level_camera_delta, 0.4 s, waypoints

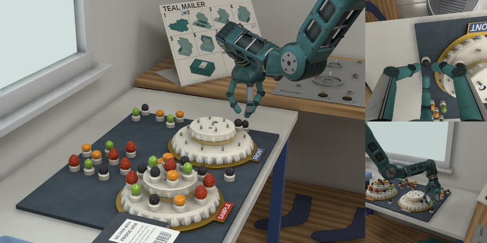R 194 604 1473, 0 100 -1, -84 0 -55, 28, tips 0 -22 152, 19 11 152, -19 11 152. Base. Camera 684, 0 40 92, 100 -1 0

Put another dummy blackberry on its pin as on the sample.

R500503499501500500501t500499500i501501500m500500500 B500500500
